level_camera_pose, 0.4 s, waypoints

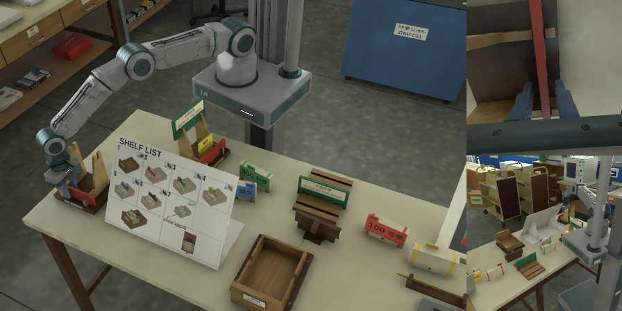R -565 1120 1009, 0 100 0, -45 0 -89, 28. Base. Camera 1930, -1 69 72, 100 2 0
R359780502500600500455500411028 B500500500

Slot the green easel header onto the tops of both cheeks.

R365741502
